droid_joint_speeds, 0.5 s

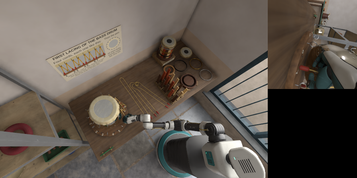R joints 27 14 81 4 -30 -58, 676 -389 65, 61 -63 -48, 75 65 10, 9, tips 17 30 107, 18 65 108, 7 44 74, -10 40 66, -22 39 59. Torso joints 248. Base. Camera 648 -116 1405, -5 -38 -92, -100 6 3

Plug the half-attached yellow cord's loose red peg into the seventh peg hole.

[0.00, 0.00, -0.01, 0.00, 0.01, 0.00, 0.98, -0.002, 0.011, 0.001, 0.000, -0.009, 0.000, 0.000, 0.000, 0.000, 0.000, 0.000, 0.000, 0.000, 0.000, 0.000, 0.000, 0.000, 0.000, 0.000]
